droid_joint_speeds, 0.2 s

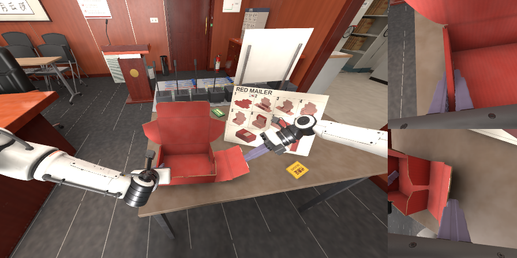R joints 78 63 -100 81 133 -60 0, 477 -260 54, 1 67 -75, -1 -75 -67, 0. L joints 85 30 -126 120 18 -74 117, 487 123 20, 71 -1 -71, -1 -100 0, 9. Torso joints 373. Base. Head -4 42. Camera 153 -6 548, 74 -5 -67, -7 -100 0

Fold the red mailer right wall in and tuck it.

[0.16, 0.01, 0.03, 0.27, -0.03, 0.05, 0.30, 1.00, -0.12, 0.04, 0.09, -0.05, -0.05, 0.00, -0.09, 1.00, -0.001, 0.000, 0.000, 0.00, 0.00, 0.00]
